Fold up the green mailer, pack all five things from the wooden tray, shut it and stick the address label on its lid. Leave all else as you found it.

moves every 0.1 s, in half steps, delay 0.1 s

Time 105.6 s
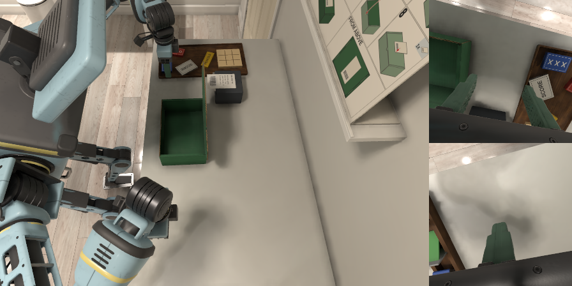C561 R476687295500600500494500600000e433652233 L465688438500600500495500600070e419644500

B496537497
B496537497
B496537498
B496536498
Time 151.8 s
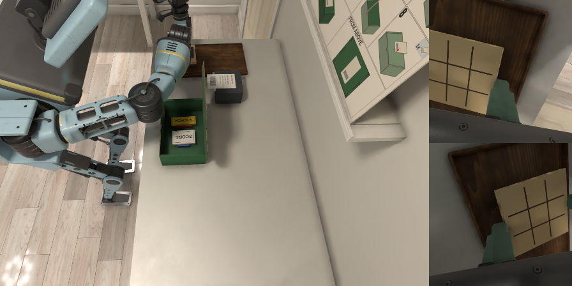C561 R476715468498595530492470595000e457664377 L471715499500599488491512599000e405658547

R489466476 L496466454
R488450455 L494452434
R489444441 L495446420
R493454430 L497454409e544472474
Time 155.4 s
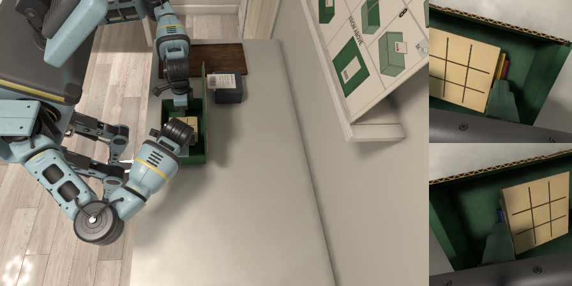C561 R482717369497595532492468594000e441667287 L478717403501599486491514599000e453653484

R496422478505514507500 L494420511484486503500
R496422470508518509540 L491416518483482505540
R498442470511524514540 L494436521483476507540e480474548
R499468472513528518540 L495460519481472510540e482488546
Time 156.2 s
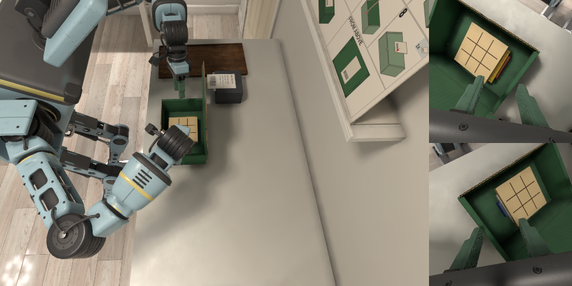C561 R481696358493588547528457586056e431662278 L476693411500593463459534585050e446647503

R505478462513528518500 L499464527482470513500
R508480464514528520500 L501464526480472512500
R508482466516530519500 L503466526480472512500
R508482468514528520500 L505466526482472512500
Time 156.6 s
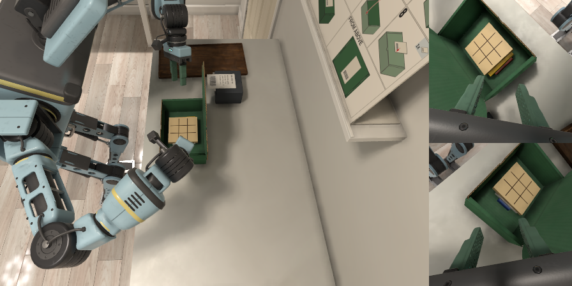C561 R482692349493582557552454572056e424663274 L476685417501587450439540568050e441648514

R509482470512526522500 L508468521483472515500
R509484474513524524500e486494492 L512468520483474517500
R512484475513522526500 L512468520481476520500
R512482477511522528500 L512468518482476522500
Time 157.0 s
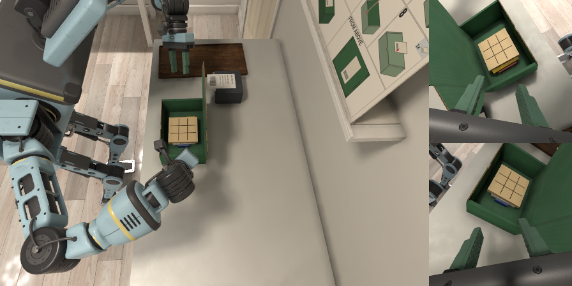C561 R484688343493574567572458555056e420662271 L477678422504580440422540548050e437649521

R512486479511522528500 L515470517482476524500
R515486483511522526500 L519468515482478522500
R515486483511522528500 L519470515484478521500
R516486485511522528500 L521470514484478523500
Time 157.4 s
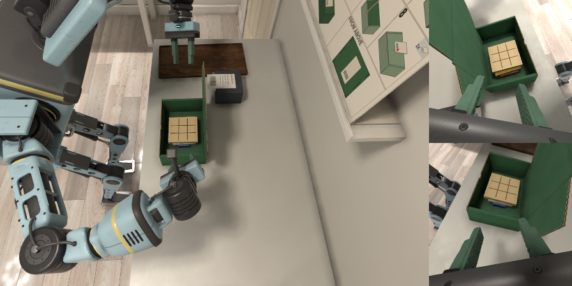C561 R486685338491567574586468540056e420662272 L480672425502573431410532530050e434650524

R517486485513522528500 L523468512482478524500
R519486484513522526500 L523470512482476522500
R522488488511522526500e502502502 L520474510482476522500e490496510
R529490491511520526500e514496508 L520476509482478522500
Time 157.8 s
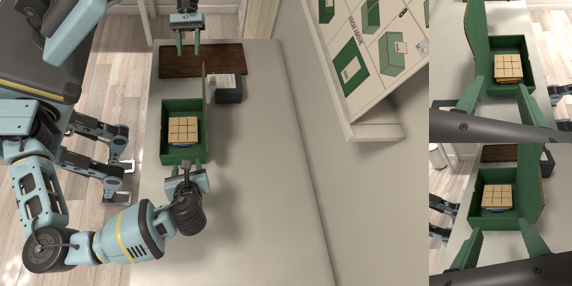C561 R490681334491556582597486520056e421663272 L485664428503563422402516509050e433651526

R553490498512514520500e539500525 L527478503481480520500
R578492506512508510500 L533480494481484516500
R592500515511502504500 L539494479483490509500
R593500519511500502500 L536506465486496501500
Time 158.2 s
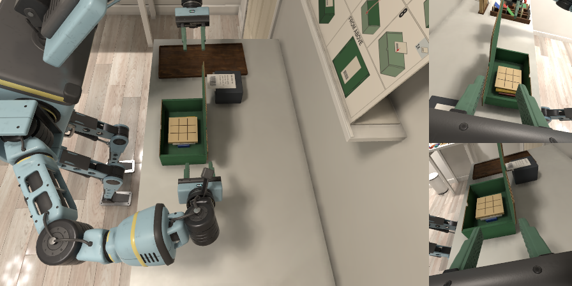C561 R501679334493548588600500509056e429663277 L491659429507553415400501493050e432651526

R571504530508500501500 L525506471491500498500
R540510541 L510502488
R515510536
hold
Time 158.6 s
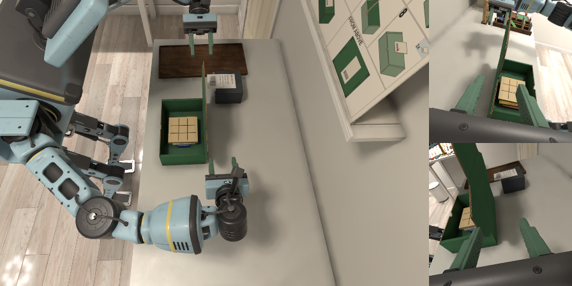C561 R516680339492542590600500509056e444664291 L497660423507547412400500491050e436654522

hold
hold
R501500504 L503510473500500500490
R501500508 L504520444498498500476
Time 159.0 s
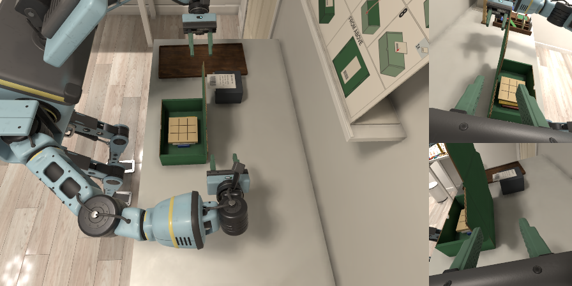C561 R517681341492543590600500509056e444665291 L496660423508547412400500491050e436654522

R502502510502498500500 L507532419
R502502510 L510536409500498500500
R502502512 L509534415
R500502510 L508526433500498500474
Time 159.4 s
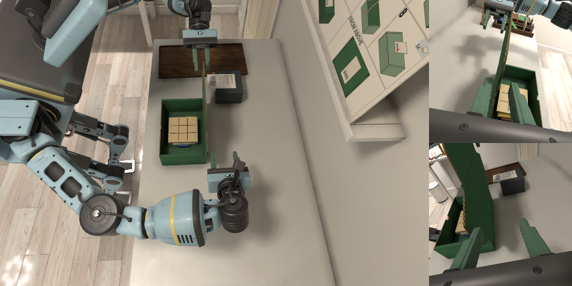C561 R517681343492542590600500509056e445665292 L497666408508546412400500490026e442655514

R500500510 L504514465
R500500510500498500500 L502504489
R495500515504498501500
R489500516510500500500
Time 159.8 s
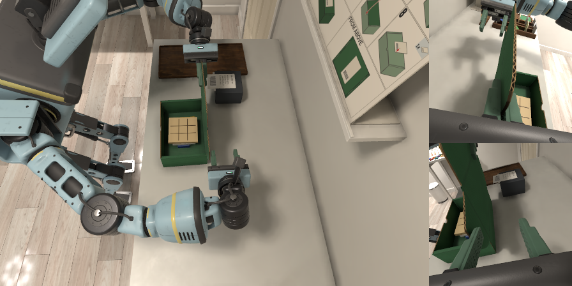C561 R517681346491542590599500510056e445665293 L498670399509546412401500490003e446656508

R471498507514500501500
R453496501514500501500
R447494508514500501500e452510452
R445492522514498501500
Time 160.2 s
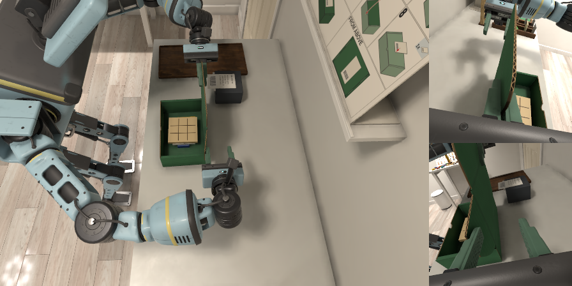C561 R512681348491534594600500510055e440669287 L498670399508546412400500491003e446656507

R452492539514498501500
R462492550515498503500
R478492555515500503500
R493492558515500503489
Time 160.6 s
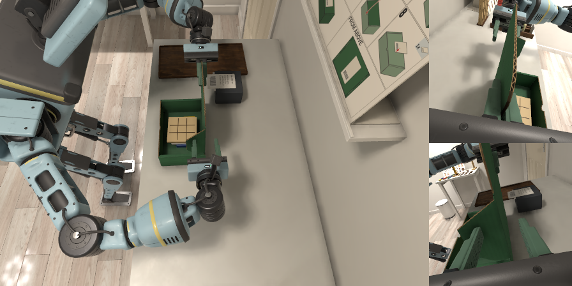C561 R502680355490524597599499510055e433671281 L498670399507546411400499492003e446657508

R499490561519498503500
R501490561519500503477
R501490559513500502500e517506517
R501492549
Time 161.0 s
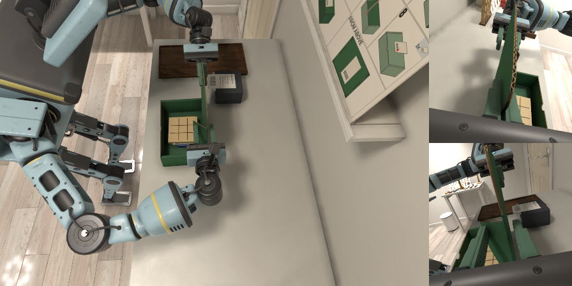C561 R501678368490511599599500510032e436675284 L498670399509546412401499489003e446656508

R500496531
R500500510
hold
R502500500500502500468
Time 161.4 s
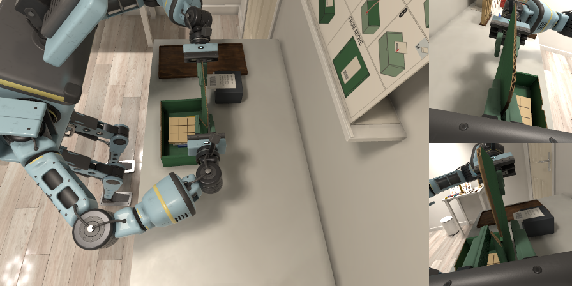C561 R501677375489509599599500511032e438675286 L498670399509546412401500489003e446656508

hold
hold
hold
hold
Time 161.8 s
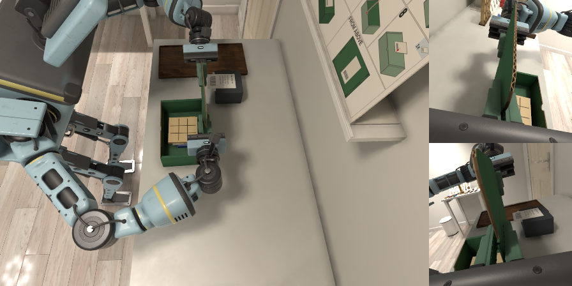C561 R501677375490509599599500510011e438675286 L498670399508546412400500490003e446656508

hold
L500500502500498500540
L500498510500498500540
L497488537500498500540
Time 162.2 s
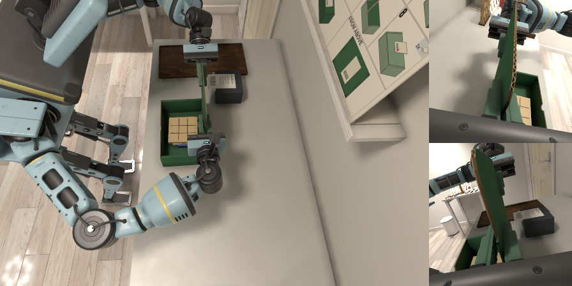C561 R501677375490509599599500510011e438675286 L498670399508547412400500490011e446656508

R500502500 L492476569498500498538
R500504500 L488468590e462498560
R500508500 L492472597498500500500e460498558
L517486592496500501500e471510540
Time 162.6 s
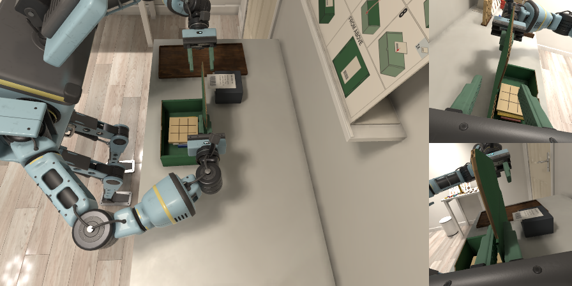C561 R501677375490509599600500510011e438675285 L497665414509545411401500490056e441656517

L546508581496500499500e489522516
R502508502500500502500 L556534563496500499500
L548556542496500501500
L531572515
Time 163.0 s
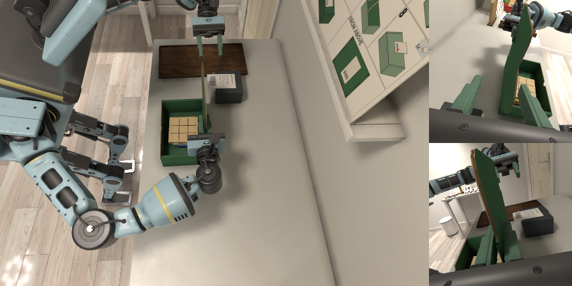C561 R501677375490509599599500510011e438675286 L505668430510542410401500489056e437660522

L513576492
L498558478
L487532474
L470512479
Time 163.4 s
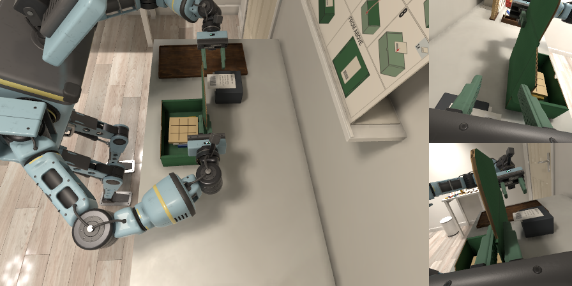C561 R501677375490509599599500510011e438675286 L507681428509542410401500490056e438668521

L455504486
L451502479e482490524
L455502464
L465500452
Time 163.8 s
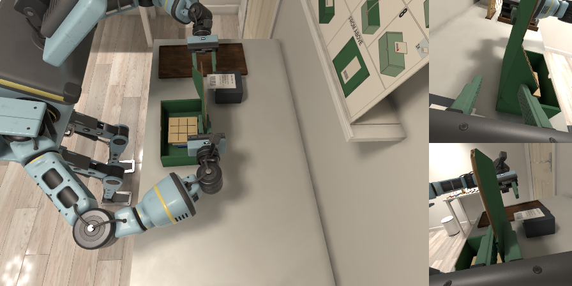C561 R501677375489509599599500511011e438675286 L498682424510542410401500489056e435668524

L477500443500502500500
L495500440
L509500441500500500488
L514502446
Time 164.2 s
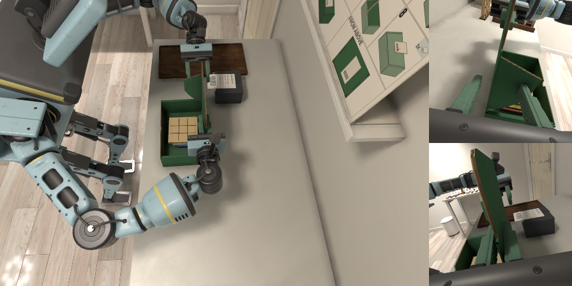C561 R501677375489508599599500511011e438675286 L494682412509542410401500490055e437666521

L516504452500500500484
L512504457
L513502463
L510500476
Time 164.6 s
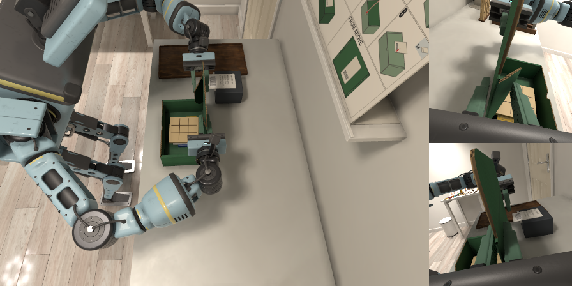C561 R501677375490508599600500510011e438675286 L496683403509542410400500490032e443666514

L504500491
hold
L500500500500498500468
hold
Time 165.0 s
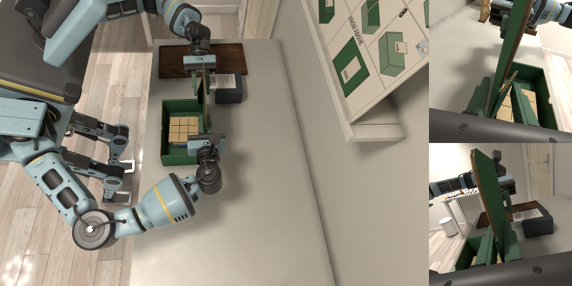C561 R501677375490508599600500510011e438675286 L497683400509542410400500490032e444666511

L502500502500500500500
hold
hold
hold
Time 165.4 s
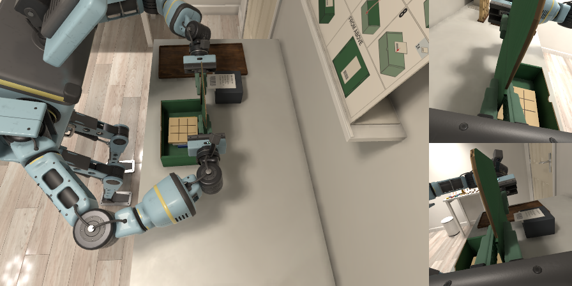C561 R501677375489508599599500511011e438675286 L497683400508542410400500491009e444666511

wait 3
L504500501
hold
hold
L505500503500496500540
L503500508500496500540
L494500521500496500540
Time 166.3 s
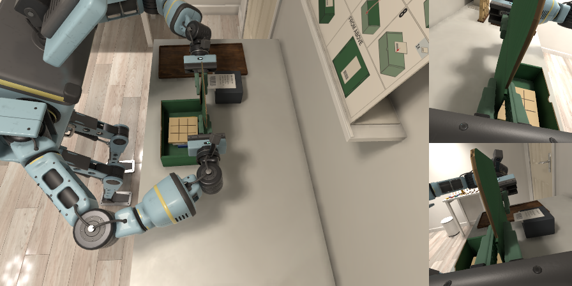C561 R501677375490508599599500510011e438675286 L497683401508542410400500491022e444666511

L485498539500498500527
L483492564e468496549
L486484580e460494556
L497464584e460488550
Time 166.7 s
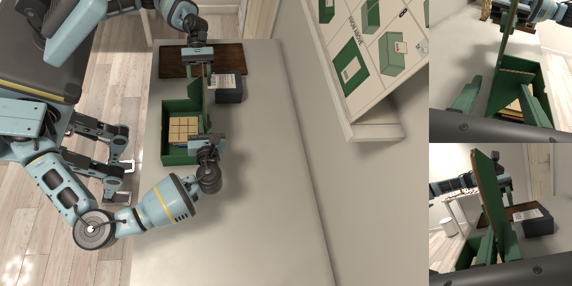C561 R501677375490508599599500510011e438675286 L495681411510542410401500489056e440666518

L512442575500502500514
L537424548
L559416520500500500500
L566416492
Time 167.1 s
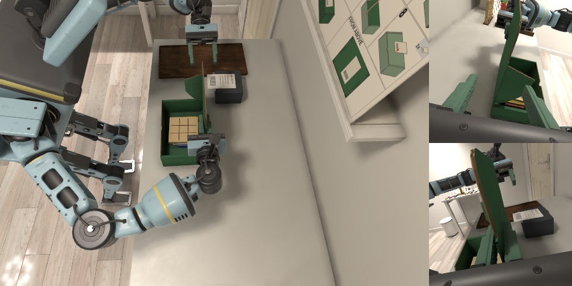C561 R501677375490508599599499510011e438675286 L500668425509542410400500490070e435662524

L562426472
L550452438
L535482406
L526498398e533484425
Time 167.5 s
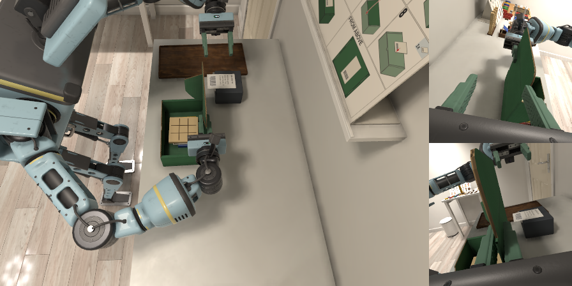C561 R501677375490508599599500510011e438675286 L511655415509542410400500490070e444654510

L516500410e526486434
L485500442499498506500e508490476
L456506473498500513500e491496518
L448512493495500519500
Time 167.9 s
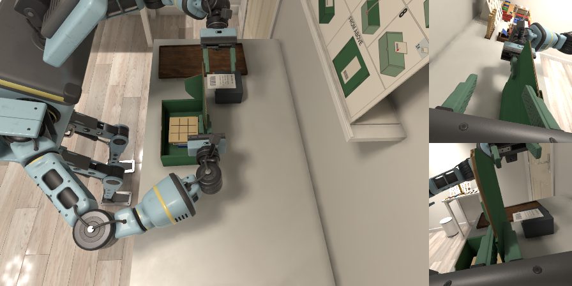C561 R501677375490508599599500510011e438675286 L511655399508542410401497490070e450651497

L450526495497500525500
L458538495497500529500
L462548495496502531500
L473554495498502531500
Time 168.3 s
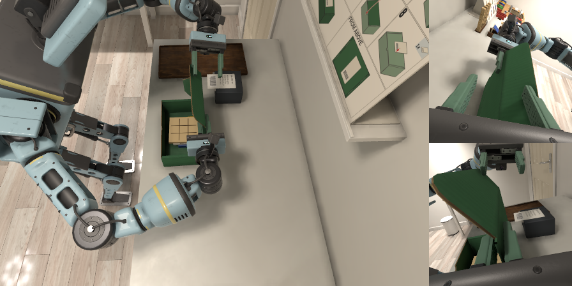C561 R500677375489508599599499511011e438675286 L501659399501540408403478489070e448653503

L481556497499502529500
L489552498500502522500
L496548499501502516500
L500542500502502510500
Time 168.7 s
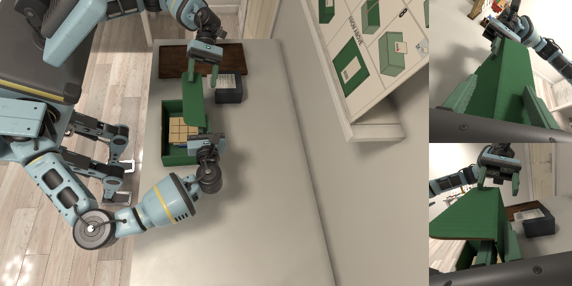C561 R501677375489508599599499511011e438675286 L497668398493537408409459491070e448659504

L504538499
L506526501502500502500
R504508499
hold
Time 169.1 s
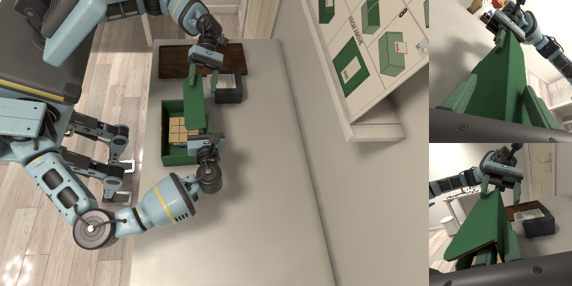C561 R501677375489508599599499511011e438675286 L497673398491537408411455491071e448663504

L502508500502500498500
hold
R504508499498502500517
R504504499
R503504495498502500529
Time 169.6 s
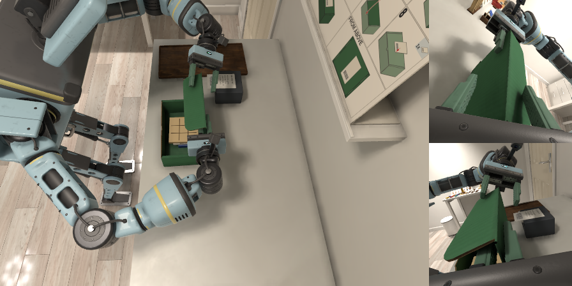C561 R501677375489509599599499511019e438675286 L497673398491537408411456491071e448663504

R501512484494502499500
R501528471490502500516
R500528457486500499500
R498518447486500499500
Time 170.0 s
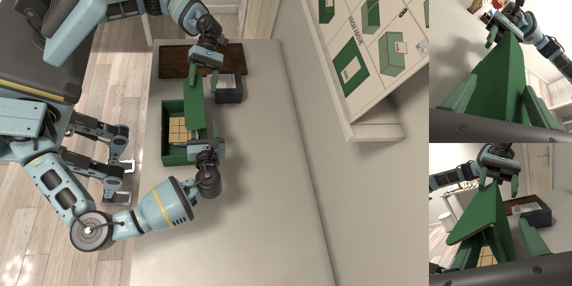C561 R501681370490514599599500510056e437675284 L497673398491537408411456491071e448663504

R499502439486500499500
R501492431487500498500
R498484421491500498500
R487488419496500501534
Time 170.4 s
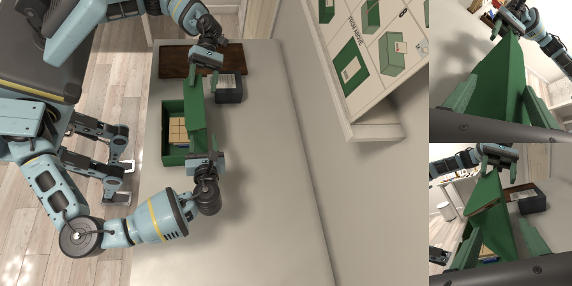C561 R500681356490523597599499510056e433672281 L497673398491537408411456491071e448663504

R462514438498500500500e453490464
R439542465498500500500
R435558488
R445568502498498500500
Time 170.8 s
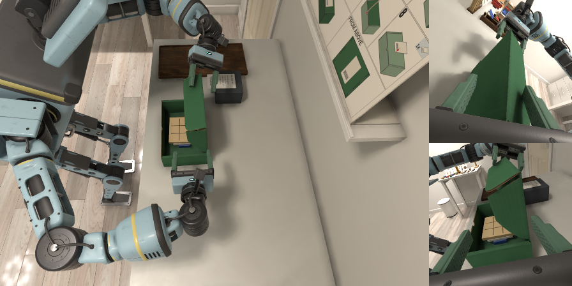C561 R491685345491525596600500510090e423670273 L497673398491537408411456491070e448663504

R468562516
R488548523
R499528516
hold
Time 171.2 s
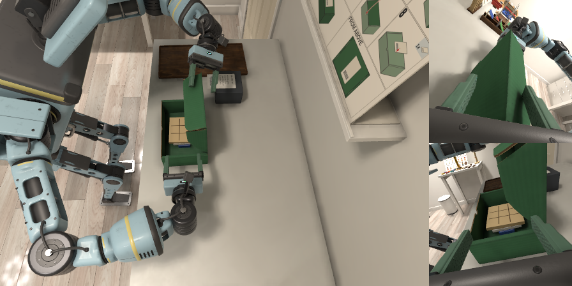C561 R485697349490526596599500511090e418673271 L497673398491537408411456491071e448663504

hold
R500500500
R501502504
R503510516
R503520528
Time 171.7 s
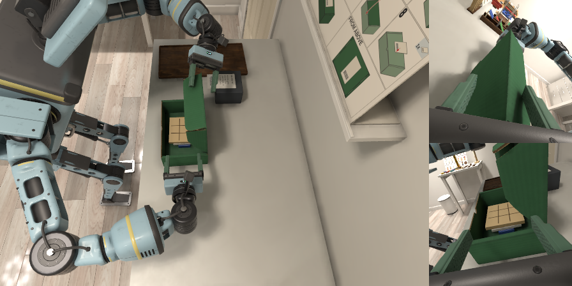C561 R485698349490526596599500510090e418674271 L497673398491537408411456491070e448663504

R501530528
R502538520 L500508500502500498500
R502538510 L486510499502500489500
R503532504 L471514497502498479500
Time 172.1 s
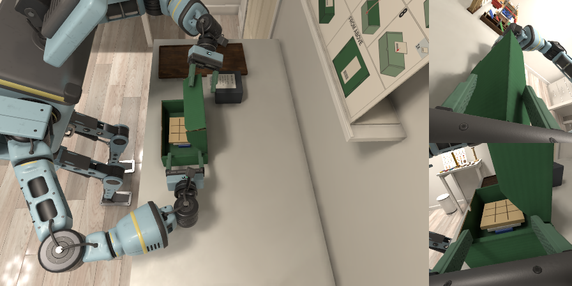C561 R485705355490526596599500511090e420677273 L497674398491537408410457491071e448663504

R500524500 L457520496505498471500
L452526495506500466500
L452534493507500462500
L452540493509500460500e481478530
